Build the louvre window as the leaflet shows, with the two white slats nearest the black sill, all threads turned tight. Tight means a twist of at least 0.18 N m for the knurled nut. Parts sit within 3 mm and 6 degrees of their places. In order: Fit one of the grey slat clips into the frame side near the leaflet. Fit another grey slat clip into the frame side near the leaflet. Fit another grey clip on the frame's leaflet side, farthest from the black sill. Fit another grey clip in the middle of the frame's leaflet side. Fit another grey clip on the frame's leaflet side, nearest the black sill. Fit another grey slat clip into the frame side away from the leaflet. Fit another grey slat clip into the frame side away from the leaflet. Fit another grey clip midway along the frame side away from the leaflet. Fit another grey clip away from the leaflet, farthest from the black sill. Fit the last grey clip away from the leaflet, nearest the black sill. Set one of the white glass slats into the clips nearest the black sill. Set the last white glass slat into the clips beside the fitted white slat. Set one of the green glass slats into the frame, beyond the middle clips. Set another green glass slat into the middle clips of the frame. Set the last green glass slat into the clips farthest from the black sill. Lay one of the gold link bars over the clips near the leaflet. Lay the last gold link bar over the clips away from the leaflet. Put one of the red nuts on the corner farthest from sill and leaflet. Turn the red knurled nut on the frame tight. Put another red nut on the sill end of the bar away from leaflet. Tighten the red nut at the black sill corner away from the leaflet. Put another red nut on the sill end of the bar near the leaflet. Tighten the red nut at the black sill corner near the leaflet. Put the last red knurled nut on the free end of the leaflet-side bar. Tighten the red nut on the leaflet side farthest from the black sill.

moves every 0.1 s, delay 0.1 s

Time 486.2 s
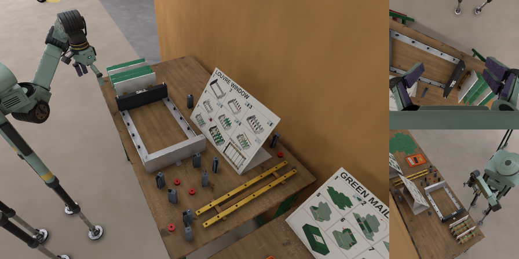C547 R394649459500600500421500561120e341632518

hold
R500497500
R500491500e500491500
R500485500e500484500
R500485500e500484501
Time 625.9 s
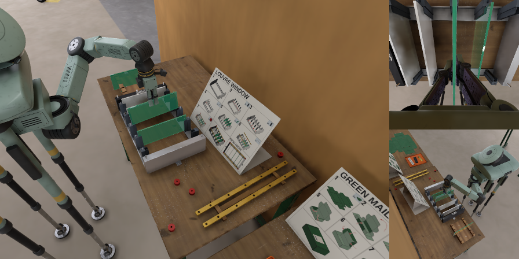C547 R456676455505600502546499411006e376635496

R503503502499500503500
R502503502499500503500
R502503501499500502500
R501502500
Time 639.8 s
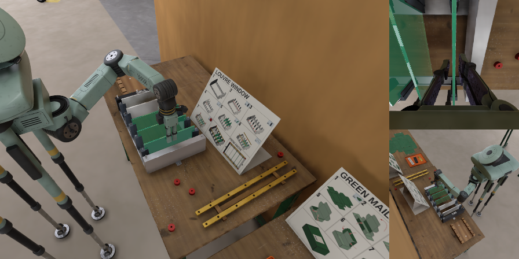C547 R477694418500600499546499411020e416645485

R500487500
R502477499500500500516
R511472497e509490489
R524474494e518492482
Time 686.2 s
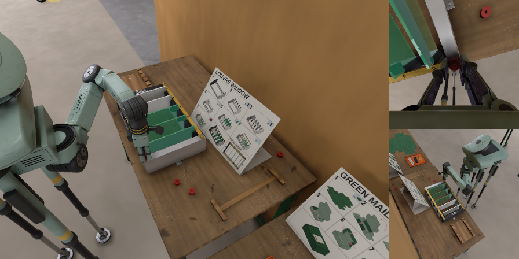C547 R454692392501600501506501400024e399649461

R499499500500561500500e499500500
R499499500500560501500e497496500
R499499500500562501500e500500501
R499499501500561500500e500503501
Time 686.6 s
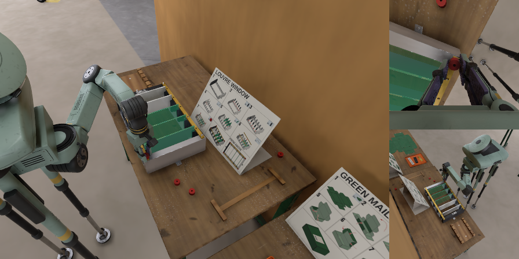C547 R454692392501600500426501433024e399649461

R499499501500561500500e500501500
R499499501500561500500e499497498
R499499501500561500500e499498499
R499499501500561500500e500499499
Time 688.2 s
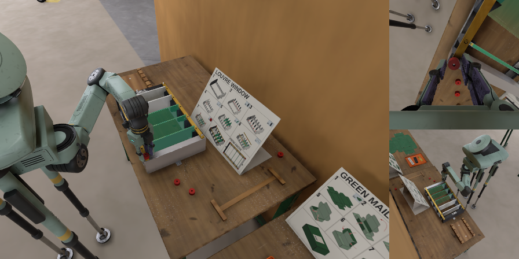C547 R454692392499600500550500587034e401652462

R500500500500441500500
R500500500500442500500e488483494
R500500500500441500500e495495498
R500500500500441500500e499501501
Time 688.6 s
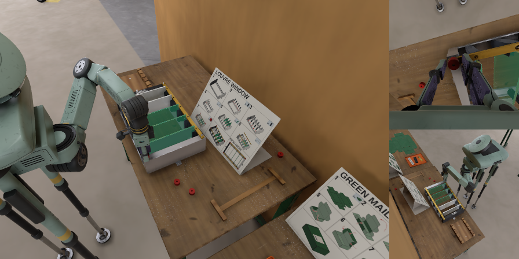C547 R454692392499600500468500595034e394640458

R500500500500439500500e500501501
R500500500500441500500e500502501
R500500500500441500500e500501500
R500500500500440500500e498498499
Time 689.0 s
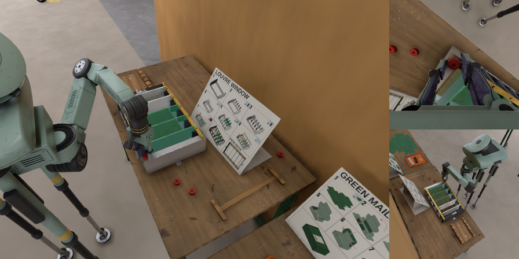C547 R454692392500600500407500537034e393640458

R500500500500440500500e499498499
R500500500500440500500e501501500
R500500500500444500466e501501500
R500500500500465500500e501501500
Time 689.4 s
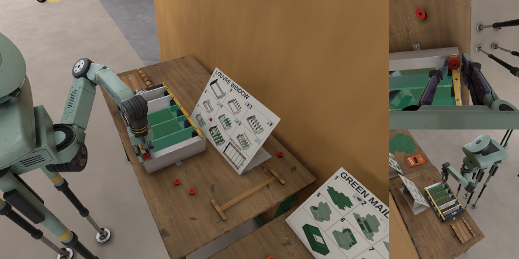C547 R454692392500600500412500453034e393640458

R500500500500491500500
R500500500500523500500
R500500500500547500500
R500500500500559500500e515525507
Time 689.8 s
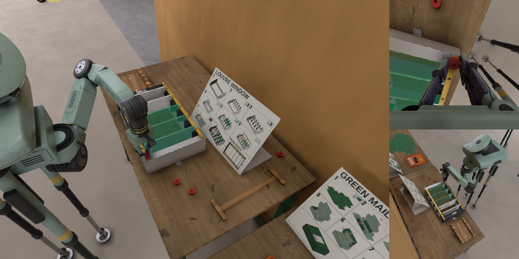C547 R454692392500600500422500438025e395642459

R500500500500561500500e509515504
R500500500500560500500e503506502
R499500500500561500500e500500500
R499500500500560500500e498497499
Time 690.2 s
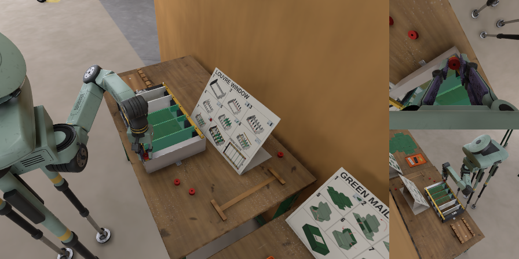C547 R454692392500600500402500520024e399650461

R499500500500560500500e499499500
R499500500500561500500e500500500
R499499500500559500500e502503501
R499499500500548500500e501501500
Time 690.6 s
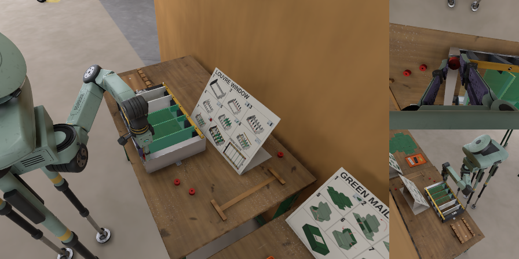C547 R454692392500600500452500588024e399649461

R499499501500539500500e498499500
R499499501500532500500e500502501
R499499501500529500500e497497500
R499499501500519500500e496493498
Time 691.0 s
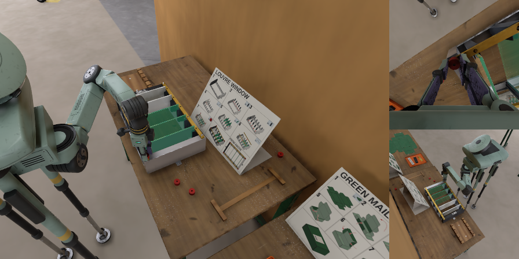C547 R454692391500600500511500599024e400650461

hold
hold
hold
R500499501500500500514
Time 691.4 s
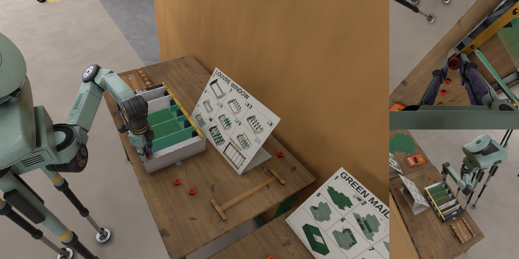C547 R454692391500600500527500596024e399649461

hold
hold
hold
hold
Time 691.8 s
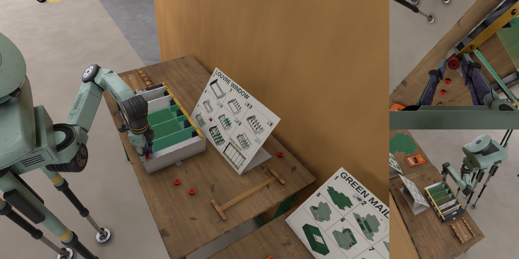C547 R454692392500600500527500596038e398649461

hold
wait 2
R500492500
R500479500
R506475497500490501508
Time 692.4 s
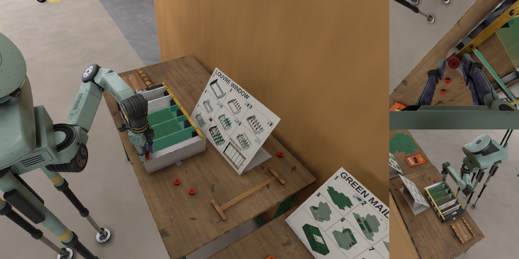C547 R454689392500600500527500596038e399648461

R516480492500471501500e505464485
R525491487500456500500e515468484
R531499485500447500500e528484488
R533508484500443500500e538501492
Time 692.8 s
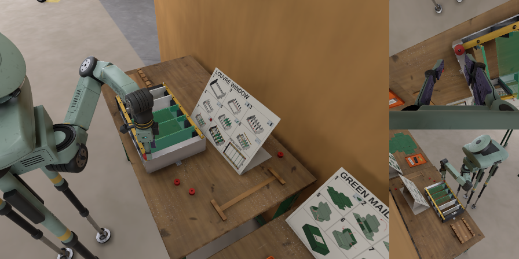C547 R461682388500600500482500598046e402637456

R533516484500442500500e541510493
R532522484500442500500e540514493
R532527485500443499500e536514492
R530531485500447499500e532514492
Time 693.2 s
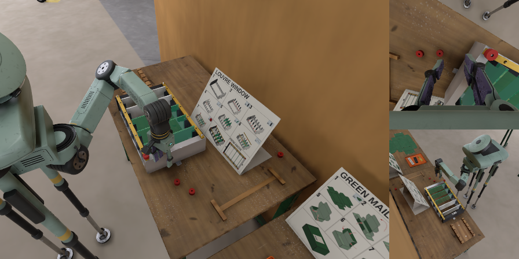C547 R475690381499600499414499552046e418639452

R526532487500454499500e526509491
R518529491500467499500e521516495
R509524495500482499500e514521500
R504516498500493499500
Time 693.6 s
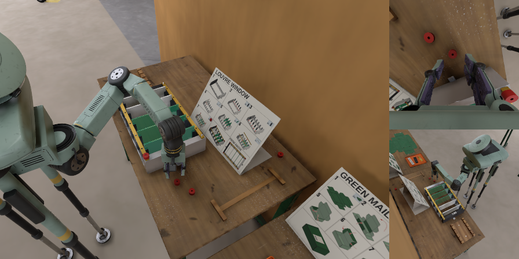C547 R485702376499600500400499496046e430644449

R501507500
hold
hold
hold
R500513500500500500491
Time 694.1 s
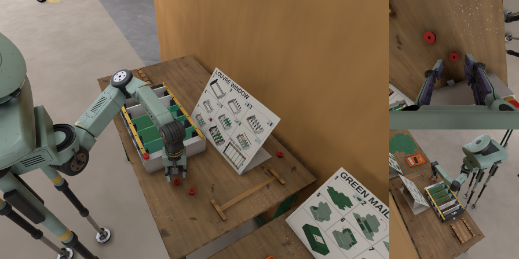C547 R485705376500600500400500492046e432648449

R501525499
R501528499
R500523500500500500460
R499513500
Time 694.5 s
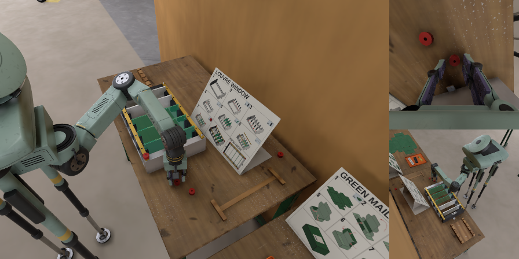C547 R485713376500600500400500492037e433651450

hold
hold
R500500500
hold
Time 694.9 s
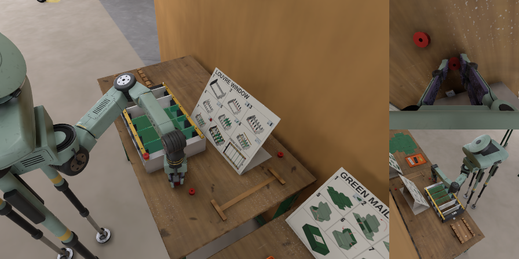C547 R485716376500600500400500492024e433653450

hold
hold
R500498500
R499486501500499500500
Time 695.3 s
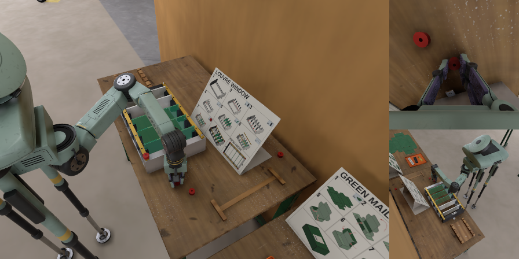C547 R485716376500600500400500492024e433653450

R497473504500495500500
R490460514500483500500
R482453525500471500500
R477451531500464500500
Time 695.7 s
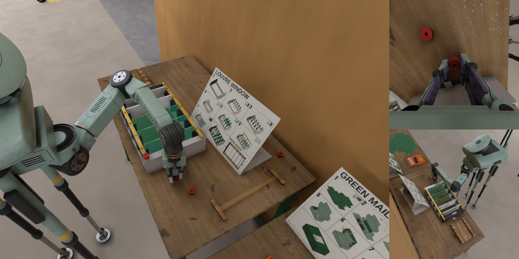C547 R483706378500600500402500481024e429647451

R475453534500460501500e456482509
R471462540500452501500e451491511
R467473545500446501500e440489508
R464482549500442501500
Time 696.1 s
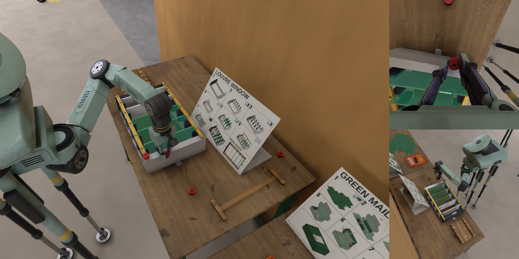C547 R473687393501600499428501430024e409640456

R463488549500441501500e434497502
R464494550500441501500e438503499
R465498549500442501500e438497491
R464500549500442502500e443502490
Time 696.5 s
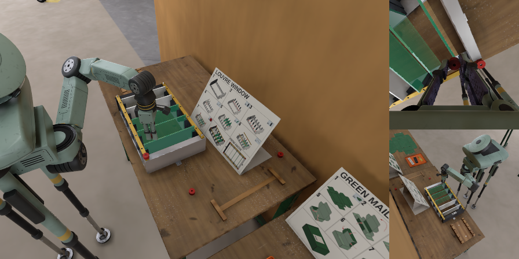C547 R458681413501600500505500400024e380638457

R464500548500442501500e448507489
R465501549500441501500
R464500549501441501500e454503482
R464500548501443501500e461505483
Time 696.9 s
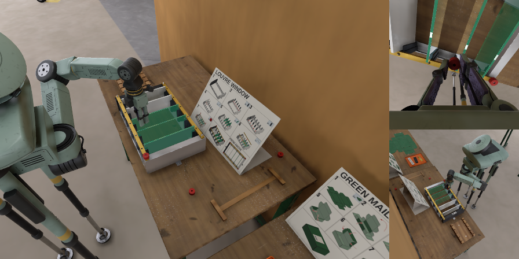C547 R444681434501600499579499438024e356638452

R465500549501442501500e464499479
R464500550500441501500e469501481
R464500549501442500500e475502483
R465501549501443500500e479501485
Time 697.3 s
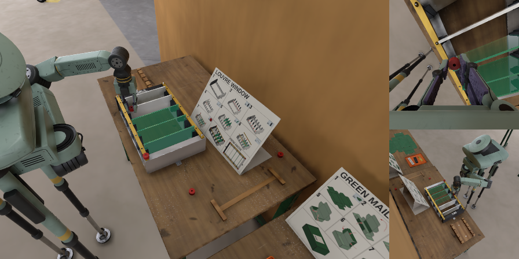C547 R429681454500600500598500518024e341640444

R465500548501443501500e485502489
R465500549500442501500e489500491
R466502547500443501500e492501494
R469506542501450501500e494500495
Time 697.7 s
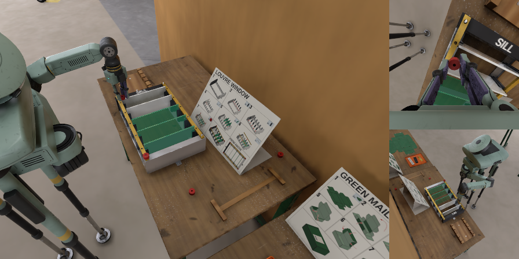C547 R414681475500600499552501585024e334641439

R474511536501458501500
R485515522501474500500
R494517510501488500500
R499511503
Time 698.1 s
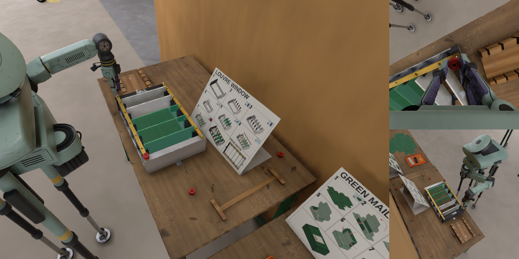C547 R403685490500600499494501600024e332641437

R500504500
hold
R501500500
hold
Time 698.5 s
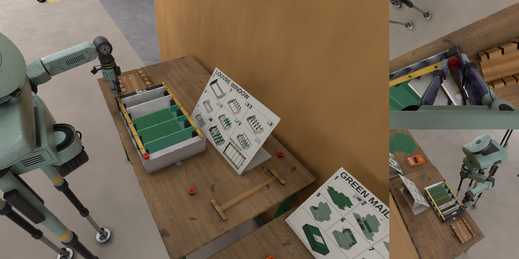C547 R403688490500600500491500600024e331642437

hold
hold
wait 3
R500502499
R500504499
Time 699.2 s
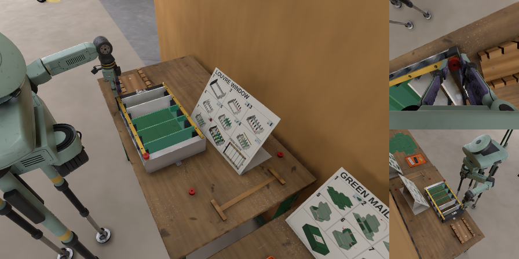C547 R403688490500600500492500600024e331642438

R500504499
R500504500
R500505500
R500505500
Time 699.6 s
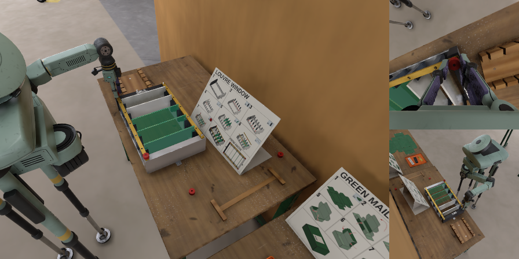C547 R403690490500600500492500600024e331642438

R500505500
R500504500
R500503500
hold
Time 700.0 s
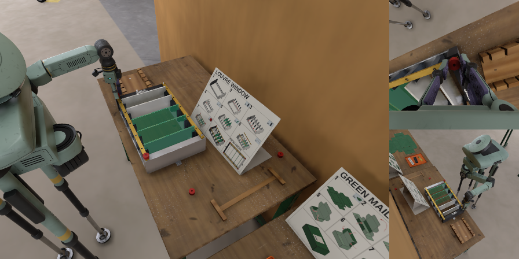C547 R403692490500600500492500600024e331643438

hold
R500502500500523500500
R500502500500547500500
R500502500500558500500
R500502500500560500500
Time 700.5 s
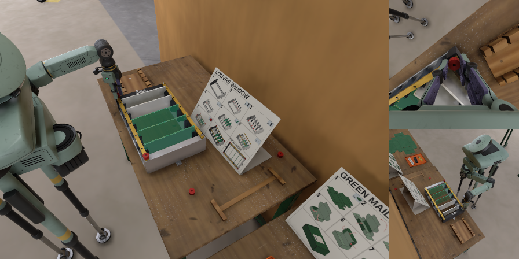C547 R403692490500600500523500597024e330646439

R500502500500559500500e499507502
R500502500500559500500
R500502500500559500500e499499499
R500502500500560500500e500498499
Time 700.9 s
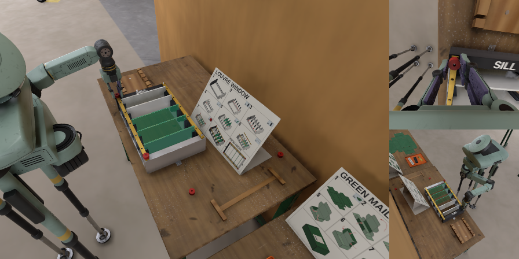C547 R403692490500600500589500546024e330650440

R501502500500560500500
R501502500500561500500e500500500
R501502500500559500500
R501502500500560500500e500495498
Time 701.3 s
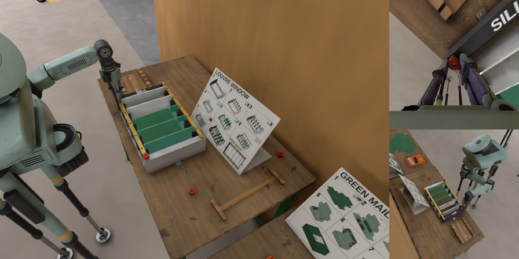C547 R403692490500600500593500463024e330650440

R501502500499560500500
R501502500499560500500e501503502
R501502499500559500500e501498500
R501502499500559500500
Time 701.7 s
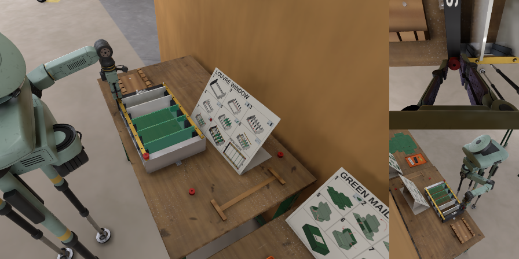C547 R403692490500600500533500405024e330650440

R501501499499560500500e500500500
R501501499499561500500e500500500
R501501499500561500500e500498499
R501501499499560500500e500498499
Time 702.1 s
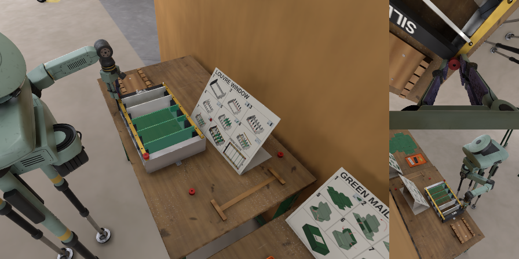C547 R403692490500600500450500413024e330650440

R501501498499560500500
R501501498500560500500e500499500
R501501498500560500500e500499500
R500501498500559500500
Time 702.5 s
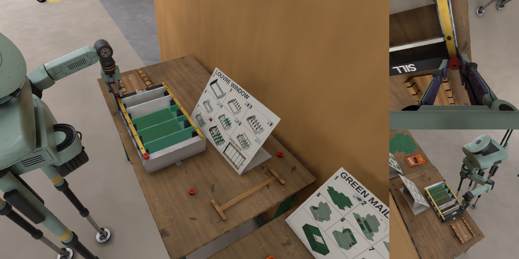C547 R403692490500600500402500482024e330650440

R500501499499561500500
R500501499499554500510e500509503
R500501499500534500500
R500501499500509500500e500497499
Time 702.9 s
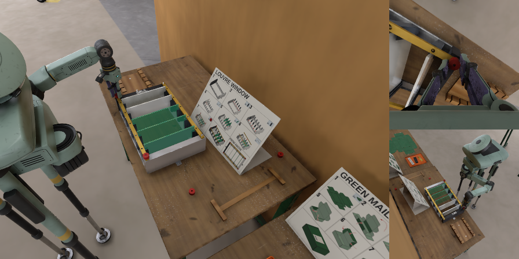C547 R403692490500600500420500561025e330653441

R500500500500478500500
R500500500500453500500
R500500500500441500500e501481493
R500500500500439500500
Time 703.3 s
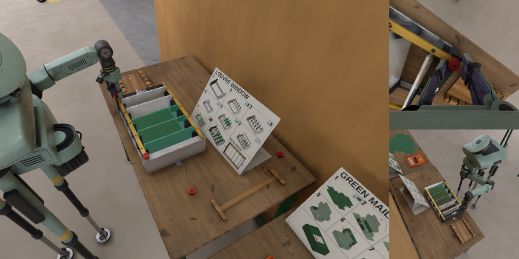C547 R403692490500600500409500541034e330650440

R500499500500439500500
R500499500500439500500
R500500500500439500500e500495498
R500500500500439500500
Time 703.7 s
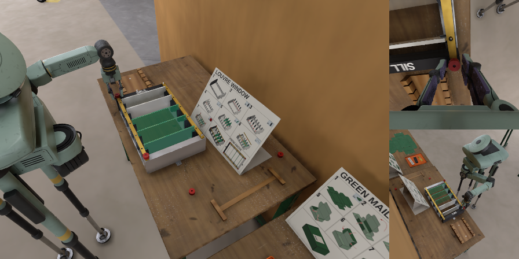C547 R403692490500600500410500456034e331642437

R500500500500439500500e499502500
R499500500500439500500
R500500500500440499500e499504501
R500499500500438500500e499501500
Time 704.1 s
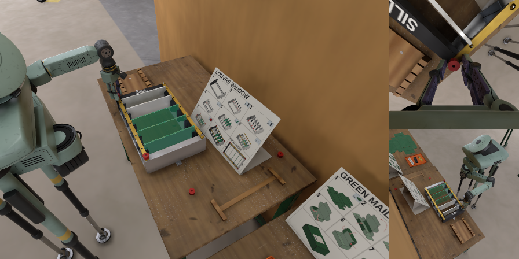C547 R403692490500600500478500403034e331641437

R500501500500439500500e499505502
R500500500500438500500e500499499
R500500500500439500500e499503501
R500500500500439500500
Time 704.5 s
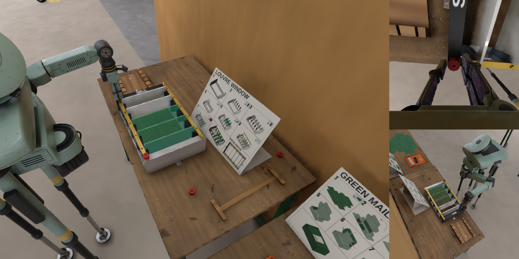C547 R403692490500600500561500421034e330642437

R500500500500439500500e500500500
R500500500500438500500e500500500
R500500500500438500500e500504502
R500500500500439500500e501499500
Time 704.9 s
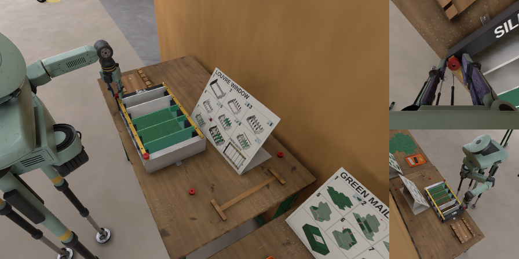C547 R403692490500600500600500498034e330642437

R500500499500440500500e500503501
R500500500500440500500e500499500
R500500500499438500500e501498500
R500500500499439500500e501498500
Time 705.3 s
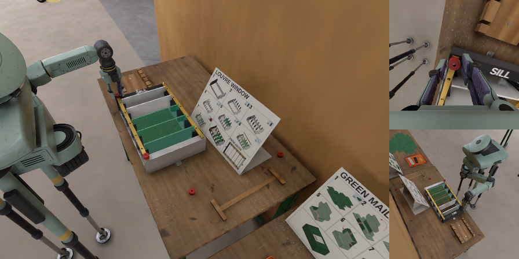C547 R403692490500600501565499576034e330642437

R500500500500438500500e500501500
R500500500500443500466e500502501
R500500500500464500500
R500500500
